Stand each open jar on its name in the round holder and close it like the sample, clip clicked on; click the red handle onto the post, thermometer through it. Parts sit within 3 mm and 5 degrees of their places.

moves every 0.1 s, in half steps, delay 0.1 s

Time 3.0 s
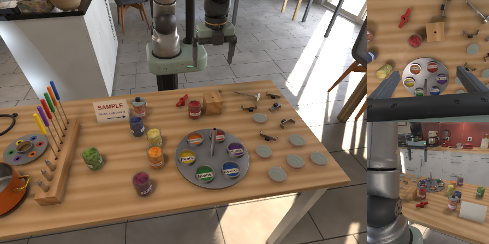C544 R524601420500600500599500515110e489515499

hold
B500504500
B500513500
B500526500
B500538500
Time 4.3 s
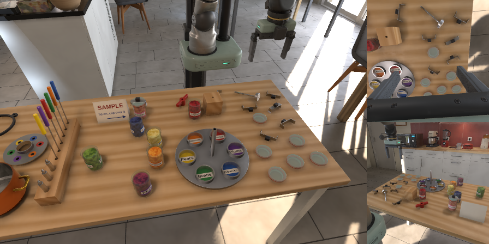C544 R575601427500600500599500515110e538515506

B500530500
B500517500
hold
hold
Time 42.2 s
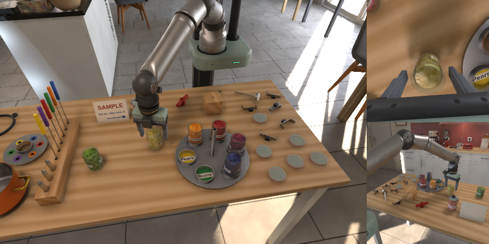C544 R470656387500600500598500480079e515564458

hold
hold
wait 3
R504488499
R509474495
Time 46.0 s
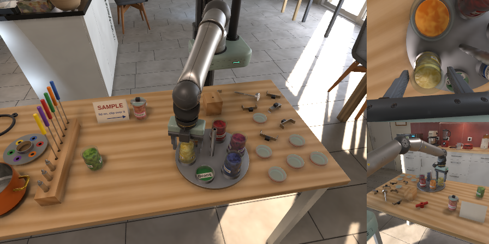C544 R501653368500600500598500480076e528572451

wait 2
R500486500
R500472500
R494456500498500501500
R483450499494502502503
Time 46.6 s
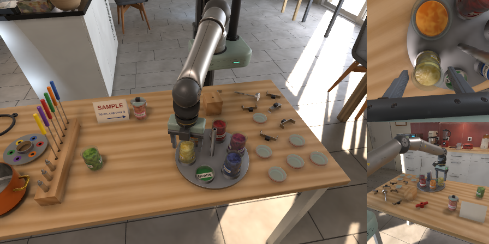C544 R501650368500600500598500480076e528570452

R463454497489506504500
R442466495485508505500
R423478495480510504500
R410488494478512505500
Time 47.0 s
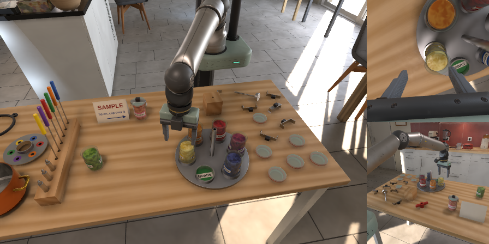C544 R493641367498600492597500476079e526564455

R401494493479512507500e468492510
R399500492479510507500e466500506
R398500490477510507500e461504508
R395500493478512509500
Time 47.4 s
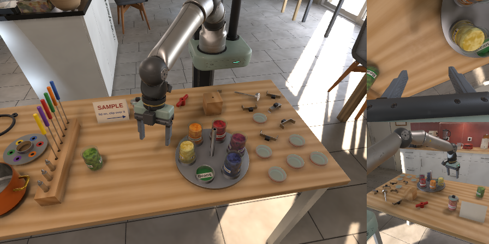C544 R472639366492597476595500468079e518562457

R395500493478512509500
R396498490478512509500
R396500490478512511500
R399504492478512511500
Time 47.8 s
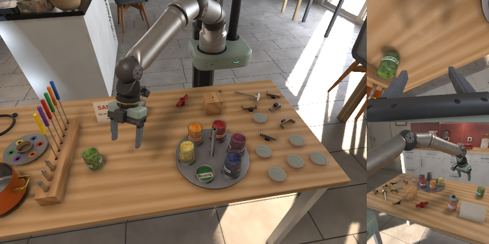C544 R449639364483591462592500460079e508565459

R401508493480512510500
R408514493480510510500
R422518493482508510500
R436518495486508509500
